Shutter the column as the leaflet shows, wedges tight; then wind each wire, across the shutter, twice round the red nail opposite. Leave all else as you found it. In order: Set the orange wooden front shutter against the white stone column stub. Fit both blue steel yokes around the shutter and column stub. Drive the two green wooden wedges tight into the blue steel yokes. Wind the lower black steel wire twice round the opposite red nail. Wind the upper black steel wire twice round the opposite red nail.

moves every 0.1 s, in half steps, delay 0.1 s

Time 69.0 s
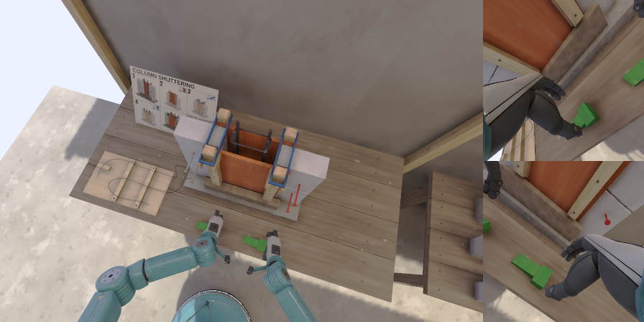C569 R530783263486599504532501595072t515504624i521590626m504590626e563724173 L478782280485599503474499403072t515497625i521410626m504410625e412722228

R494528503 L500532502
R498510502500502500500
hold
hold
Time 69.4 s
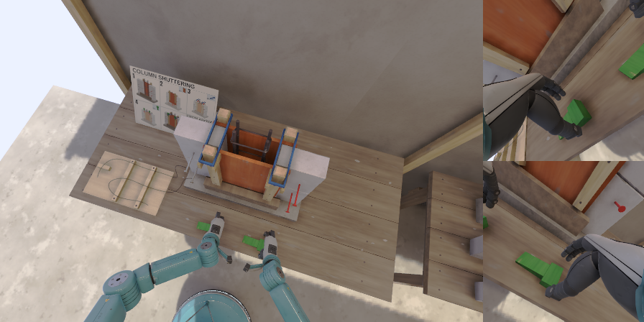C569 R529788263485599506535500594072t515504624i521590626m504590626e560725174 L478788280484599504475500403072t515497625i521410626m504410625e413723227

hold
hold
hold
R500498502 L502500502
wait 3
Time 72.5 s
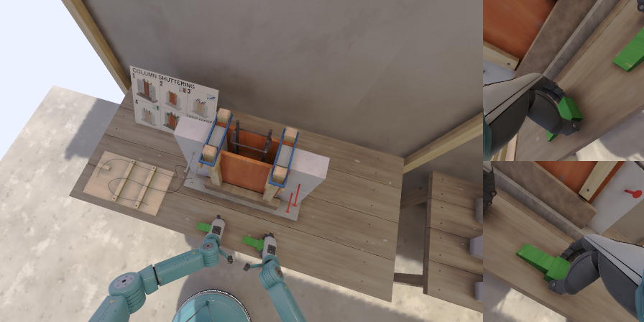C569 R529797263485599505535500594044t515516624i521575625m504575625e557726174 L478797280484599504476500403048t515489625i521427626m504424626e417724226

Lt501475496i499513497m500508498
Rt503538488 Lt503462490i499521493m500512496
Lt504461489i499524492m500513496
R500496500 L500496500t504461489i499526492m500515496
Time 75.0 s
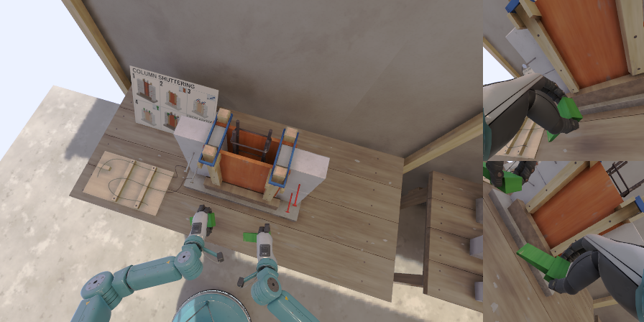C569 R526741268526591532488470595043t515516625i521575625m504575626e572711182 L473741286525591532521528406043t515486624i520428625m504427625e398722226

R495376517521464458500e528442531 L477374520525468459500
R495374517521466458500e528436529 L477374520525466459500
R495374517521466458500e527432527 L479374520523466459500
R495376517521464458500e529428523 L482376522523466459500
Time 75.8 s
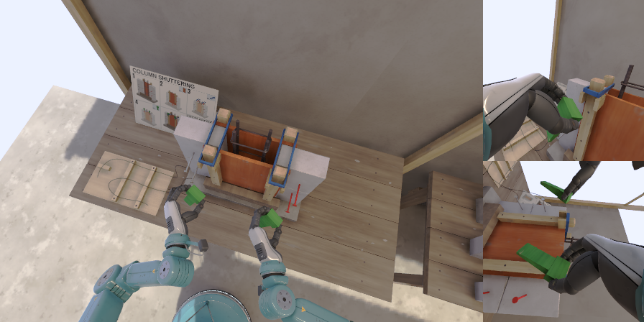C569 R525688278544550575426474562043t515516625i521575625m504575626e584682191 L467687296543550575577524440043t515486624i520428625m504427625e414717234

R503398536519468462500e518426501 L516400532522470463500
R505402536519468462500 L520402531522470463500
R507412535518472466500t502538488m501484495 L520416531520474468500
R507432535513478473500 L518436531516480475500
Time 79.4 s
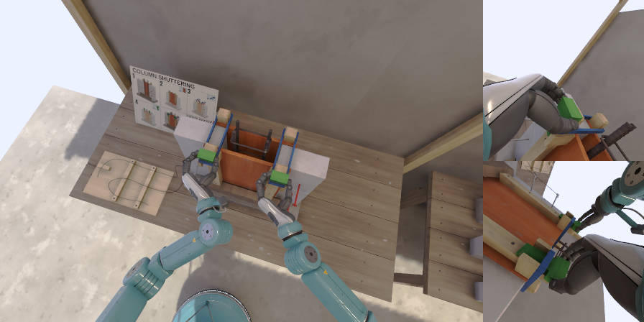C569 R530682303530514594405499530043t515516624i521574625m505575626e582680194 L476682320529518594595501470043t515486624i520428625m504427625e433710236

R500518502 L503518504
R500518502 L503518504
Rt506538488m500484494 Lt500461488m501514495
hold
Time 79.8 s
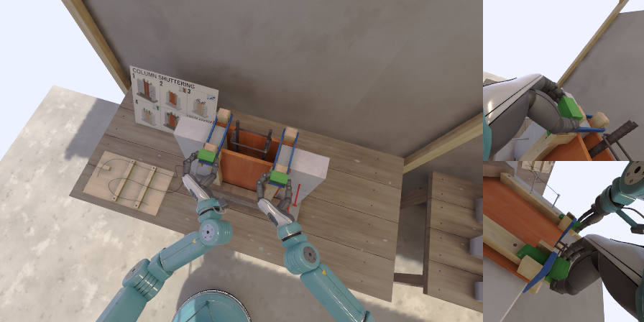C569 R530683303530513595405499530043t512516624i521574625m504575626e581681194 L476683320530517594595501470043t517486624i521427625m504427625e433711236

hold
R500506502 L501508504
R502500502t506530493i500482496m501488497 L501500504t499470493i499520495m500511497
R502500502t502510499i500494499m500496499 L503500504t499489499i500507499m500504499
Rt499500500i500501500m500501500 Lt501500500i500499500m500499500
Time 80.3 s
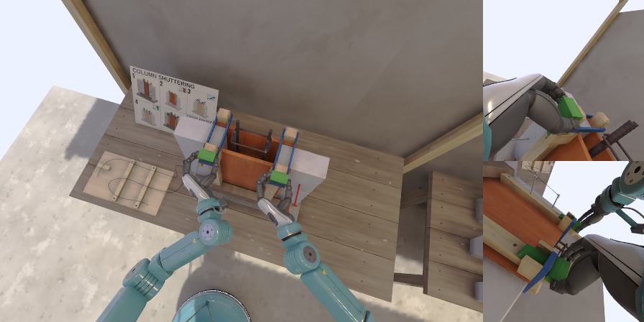C569 R530683303530514595405499530044t514516624i521575625m504575626e582680194 L476682320530518594595501470044t516486624i521427626m505427625e433711236

Rt499499500i500501500 Lt501501500i500499500m500499500
Rt499499500i500502500m500502500 Lt500501500i500498500m500498500
R500500502t500498500i500502500m500502500 Lt500502500i500498500m500498500
Rt500495500i500505500m500505500 Lt500504500i500494500m500495500
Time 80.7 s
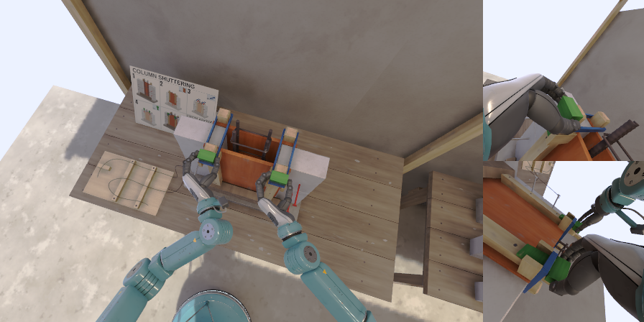C569 R530683303530514594405499530049t512513625i521577625m504578626e582680194 L476683321529519594595501470049t517488625i521425626m505424626e433711236

Rt501491500i500511500m500510500 Lt499507500i500489500m500490500
Rt502493500i500509500 Li500489500m500489500
Lt498503500m500493500
Rt502499500 Li500498500
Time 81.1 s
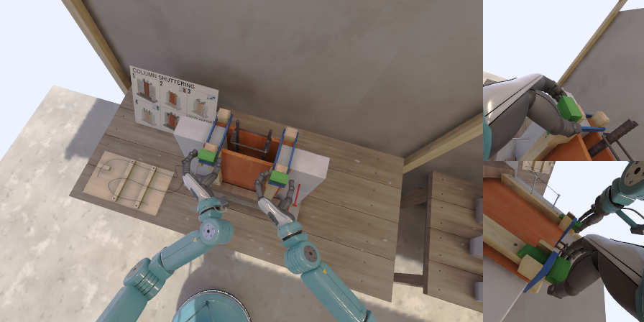C569 R530683304530514594405499530066t514506625i521587626m504587626e582680194 L476683321530519594595501470065t516495625i521414626m505414626e433710236

Rt501500500 Lt499499500
R499500496 L497500496
R491496473t500501500 L491496473e487510498
R485494450498498500500t500502500i500498500m501497500 L482490446498500502500e478520492
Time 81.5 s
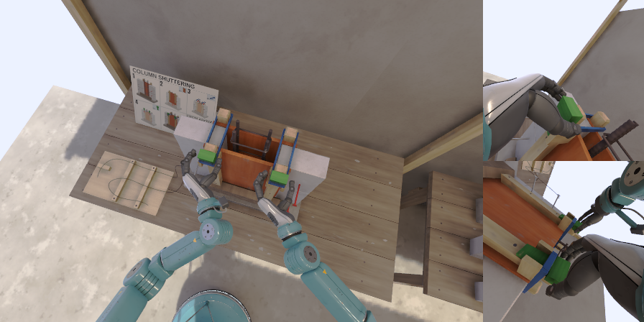C569 R529683302530514594405499530067t515506625i521587625m504588626e582681193 L476682319529519594595501470066t515494625i521413626m504413626e432711236

R481500442496492509500t500508500i500492500m501491500 L478488435492506510500e472522491
R484510448489486518500t500511500i500488500m500488500 L475486442485514519500e466514494
R487524462483480532500t500511500i500488500m500487500 L478486455480524532500e460504505
R489532474479476540500t500510500i500488500m500487500 L477484466475530541500e456492516
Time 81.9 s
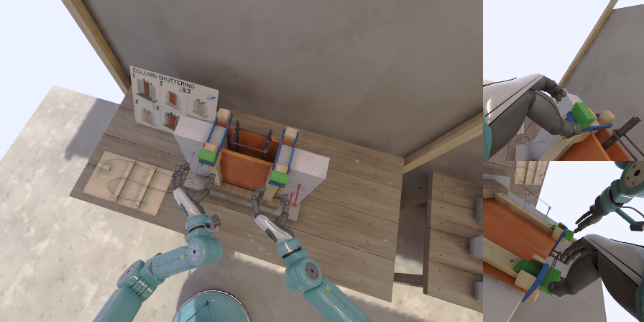C569 R525685291518524595403489522046t515515625i521577626m504576626e588681187 L471680306535532588591510460066t515494625i521413626m504413626e425714235

R494534477478474547500t500510500i500489500m500494500 L479482475474534546500e458482524
R498526476481476550500t500510500i500494500m500494499 L483478483476538545500e460472528
R501522473482478554500t500500499i500498499 L486476490478540547500e461466532
R504518475482482556500t501508498i500493498m500493498 L487476496482542546500e461460534
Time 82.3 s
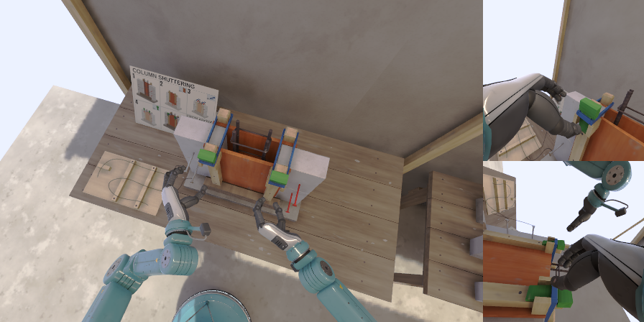C569 R523692285490539591411456509027t515525625i521567625m504567625e592678182 L467677301541559570570528435066t515494625i521413626m504413626e416709241

R508516478484486558500t500502500i500498500m500498500 L489474504484542546500e461456532
R512514479487490559500t501507499i500497500m500499500 L491472508488544545500e463454529
R519510480489496559500t501517495i500491497m500495498 L492470510492548542500e462452525
R523510482489500559500t499500500i501500500m500500501 L492470512493548542500
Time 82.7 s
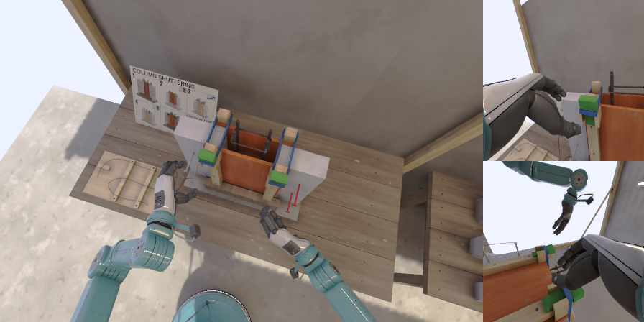C569 R525694280466539586437423510015t516533623i521562624m504564624e593681177 L465672302538578550534539414066t515494625i521413626m504413626e408700247

R528510485491504561500i500504501m500502501 L492466512497550541500
R532510486493508560500t499491503i500507502 L492466512501550540500
R538510487492512558500i500503501 L492464510505552538500
R543512488492516558500 L491462506507552535500
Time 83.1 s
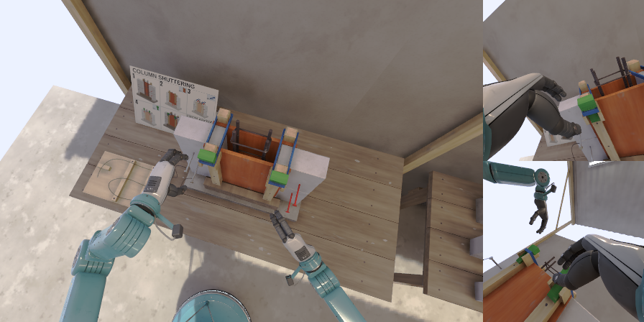C569 R532696277456527585476405518022t515529624i521565625m504566625e592692171 L463665304529588538489543410066t515494625i521413626m504413626e401689251

R547516489494522556500 L488460500510554535500
R551520489496524554500 L487460496514552532500
R548520487496524545500 L486464492515548526500
R541518488497524537500 L488470488514540522500
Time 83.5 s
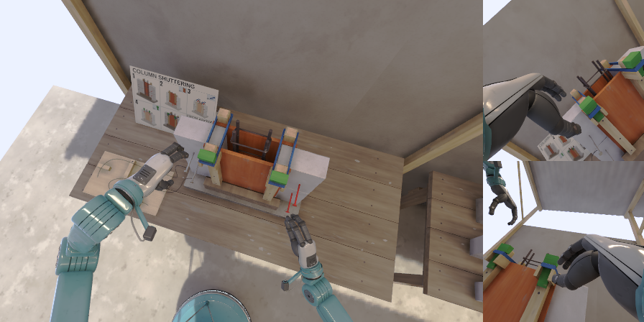C569 R542699275462514591517404522022t515528624i521565625m504566626e589702165 L460657303522590537448543426066t515494625i521413626m504413626e396681252

R529514493497518527500 L490478490513530516500
R520510496499512518500 L493484493508520511500
R512504498499506508500 L495492497503510504500
R504502499
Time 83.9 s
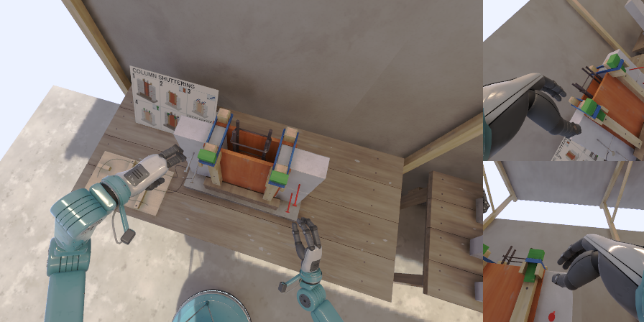C569 R547701274469511594533408521022t515528624i521565625m504566626e587706162 L459653302521590539433542439066t515494625i521413626m504413626e394678252

L500500500500500500500
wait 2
B500503500
B498512500
B496524501
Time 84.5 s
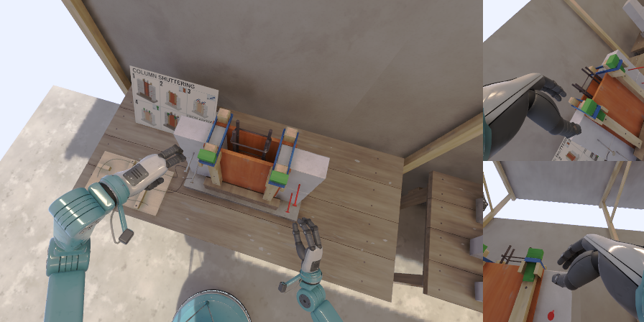C569 R547701274469511595533408521022t515528624i521565625m504566626e585706162 L458653302520590539433542439066t515494625i521413626m504413626e392678253

B494537501
B493547501
L496502501 B492554501
B491559501
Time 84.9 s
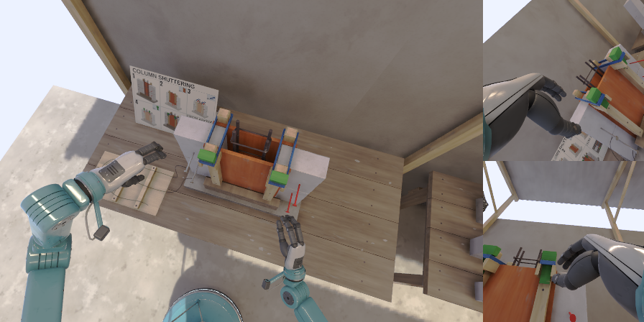C569 R529701277469511594533408521022t515528624i521565625m504566626e566706166 L440653305520590539433542439066t515494625i521413626m504413626e372678256

B490561501
B491560501
B491556501
B492549501
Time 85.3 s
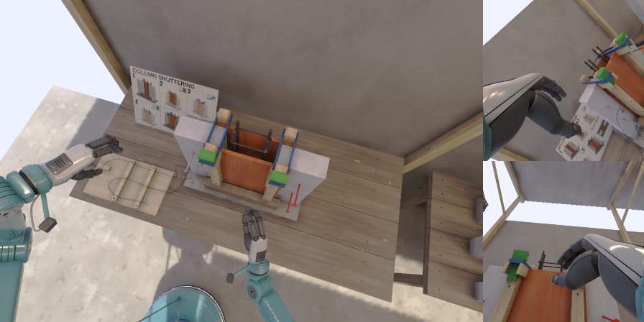C569 R501701281469511594532408521022t515528624i521565625m504566626e539706170 L412653308521590539433542438066t515494625i521413626m504413626e345678259

B494540501
B496530501
B497518501
hold
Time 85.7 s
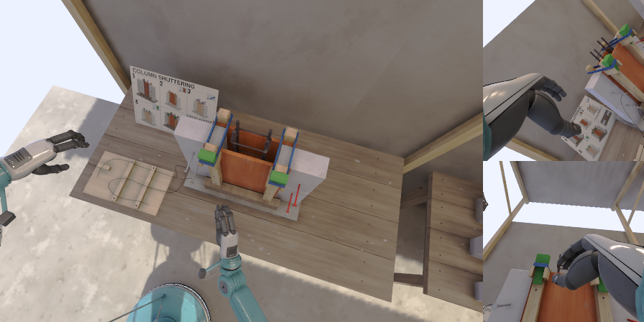C569 R484701284468511594532408522022t515528624i521565625m504566626e525706173 L395653311521590539434542438066t515494625i521413626m504413626e330678261

hold
hold
hold
hold
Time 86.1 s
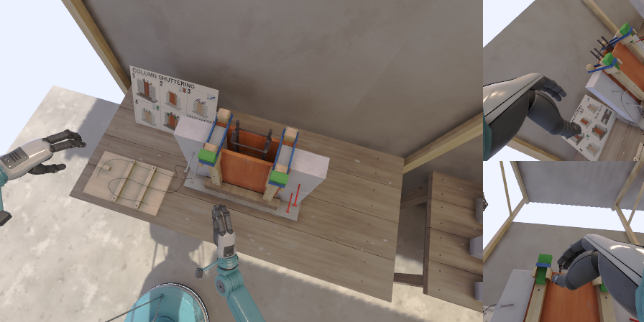C569 R484701284468511594533408522022t515528624i521565625m504566626e525706173 L395653311520590539434542438066t515494625i521413626m504413626e331678261

hold
hold
hold
hold
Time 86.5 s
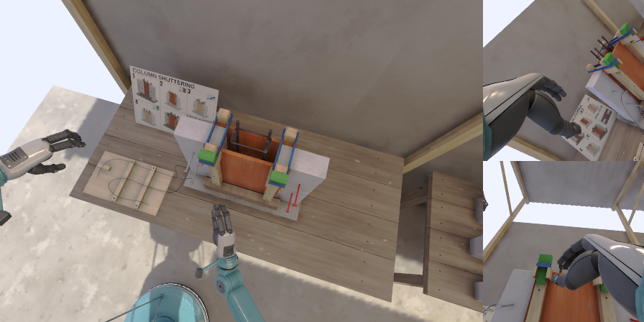C569 R484701284468511594532408522022t515528624i521565625m504566626e525706173 L395653311520590539434542438066t515494625i521413626m504413626e330678261

R500502500 L500502500
R500508500e495516497 L500508500e500506502
R500518500e493534493 L500518502e499516504
R500528502e492546491 L500528502e499526506
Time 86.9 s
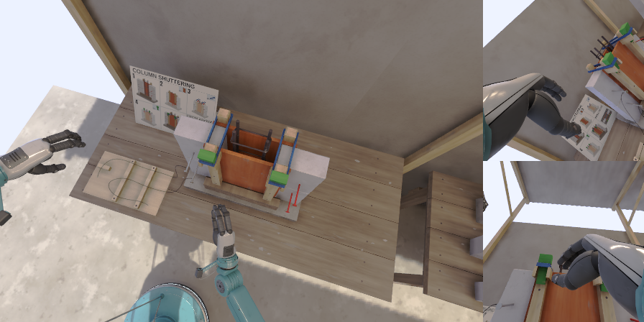C569 R484702284468511594532408521022t515528624i521565625m504566626e524709172 L395654311520590539434542438066t515494625i521413626m504413626e330680261

R500536502e493554493 L500536502e499536508
R500546500e491562493 L500544502e499544508
R500554500e491566493 L500552502e497550509
R500554502e491564495 L500554502498500500500e497552509
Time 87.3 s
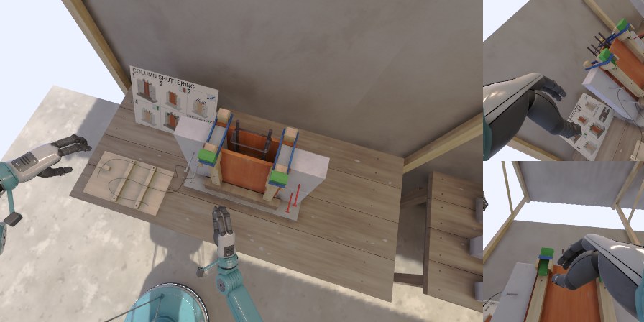C569 R484711284468511594532408522022t515528624i521565625m504566626e522722171 L395663311520590539434542438066t515494625i521413626m504413626e330689263

R500550500498500500500e493560495 L500552502e497550509
R500542500e497552496 L500542500e500544510
R500540500e498550498 L500540500e500542510
R500538500e498550500 L500538500e500540512
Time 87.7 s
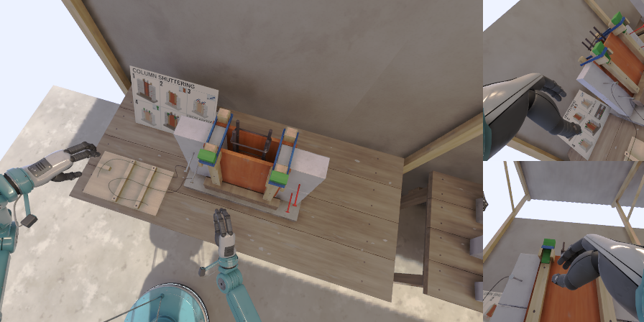C569 R484721284468512594533408523022t515528624i521565625m504566626e521733170 L395673312520590539434541438066t515494625i521413626m504413626e329699265

R500542500e498552500 L500542500e498542513
R500544500e498554498 L500544500e498546513
R500542500e498554500 L500542502e500544512
R500542500e498552500 L500542502e500544514
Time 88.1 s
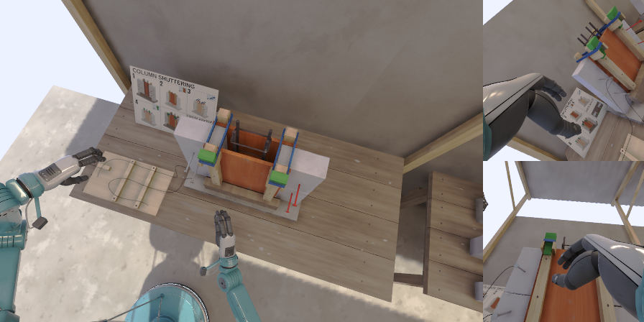C569 R484730284468512594533408523022t515528624i521565625m504566626e521745169 L395683312520590538434541438066t515494625i521413626m504413626e329709268

R500544500e498552498 L500544500e498546513
R500544500e498552498 L500544500e498544513
R500542500e498552500 L500542500e498542514
R498542500e498554498 L500542500e501544516
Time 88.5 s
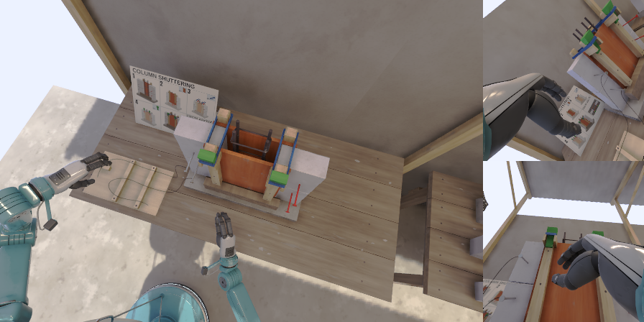C569 R484740284468512594533408523022t515528624i521565625m504566626e521756169 L395692312520590538434541438066t515494625i521413626m504413626e329718270

R500544500e496554499 L500544500e500546514
R500542500e496552499 L500544500e498544514
R500542500e496552499 L500542498e498542514
R500540500e496552499 L500540498e499540516
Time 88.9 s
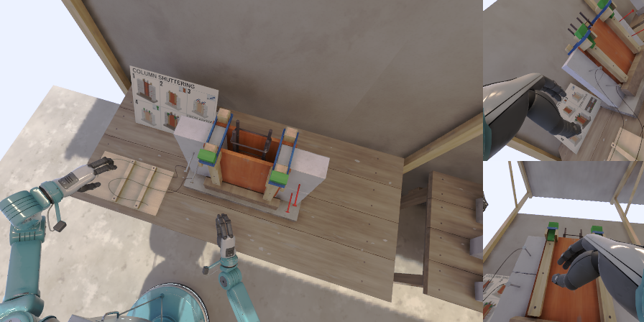C569 R484749284468512594533408523022t515528624i521565625m504566626e520767169 L395701312520590538434541438066t515494625i521413626m504413626e329728273

R500540500e496552499 L500540500e499540516
R500542500e493554497 L500540500e499540516
R500538498e489556496 L500538498e499538516
R500530498502500500500e489556496 L499530496e501534518
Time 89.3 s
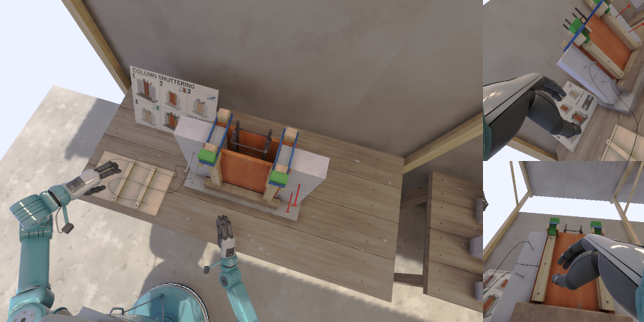C569 R484758284468512594533408523022t515528624i521565625m504566626e518778168 L395710312520590538434541438066t515494625i521413626m504413626e328736277

R500520498e487548496 L499520496502500500500e501522516
Re485532496 L500510498e497510509
L500502498
hold
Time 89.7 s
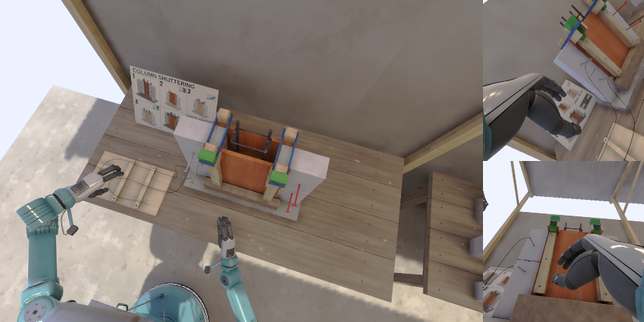C569 R484761284468511594532408522022t515528624i521565625m504566626e516785167 L395713311520590539434542438066t515494625i521413626m504413626e328739279

hold
hold
hold
E499499
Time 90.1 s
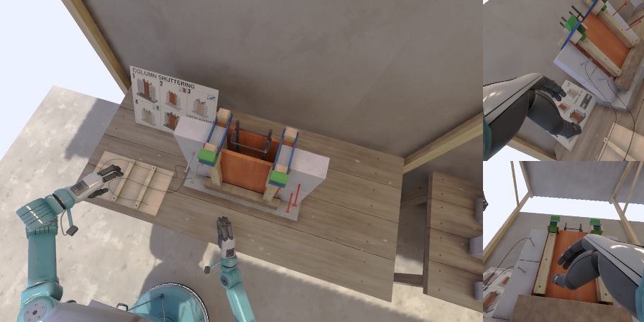C569 R484761284468511594532408522022t515528624i521565625m504566626e516785167 L395713311520590539434542438066t515494625i521413626m504413626e328739279

E492484
E478455
L500500500 E462422
E451399
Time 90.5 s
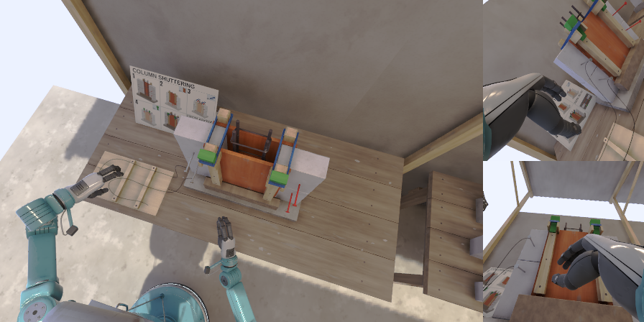C569 R484761284468511594532408522022t515528624i521565625m504566626e516785167 L395713311520590539434542438066t515494625i521413626m504413626e328739279

E448393
E455407
E470437
hold
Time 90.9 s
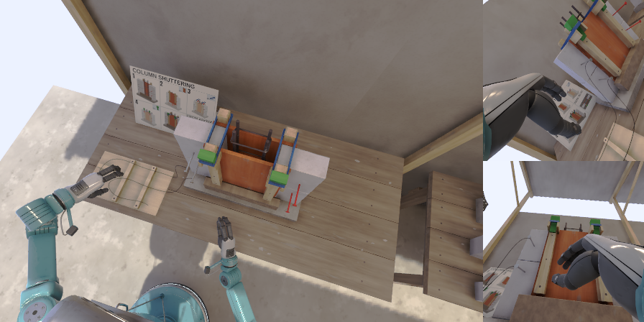C569 R484761284468511594532408522022t515528624i521565625m504566626e516785167 L395713311520590539434542438066t515494625i521413626m504413626e328739279

hold
hold
hold
hold
hold
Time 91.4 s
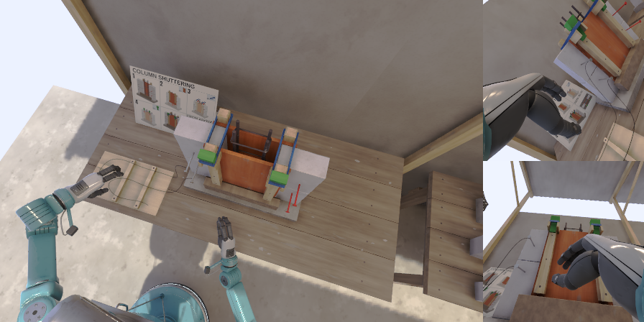C569 R484761284468511594532408522022t515528624i521565625m504566626e516785167 L395713311520590539434542438066t515494625i521413626m504413626e328739279

R491496505504502512500 L497500499500502500500
R483490511506504524500 L495500498501504497500
R473482518507508537500 L493500499501508497500
R465478524510510546500 L493498499501510497500
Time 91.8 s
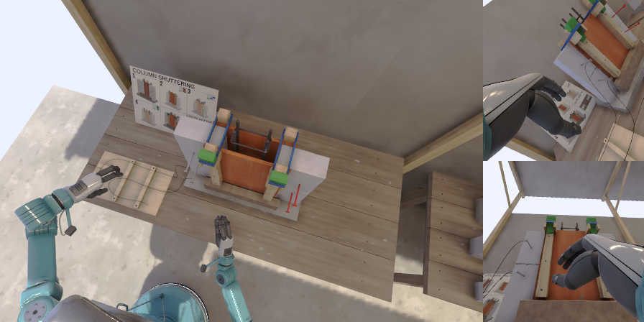C569 R481759286470503595547414518022t515528624i521565625m504566626e507791170 L394713311522589539432543440066t515494625i521413626m504413626e327740278

R458478528511512557500 L492498497501510497500
R453480531509512561500e378536551 L489498497503510496500
R449484533503512563500e400520560 L489498497503512496500
R447490534500512565500e421506569 L487498497504514495500
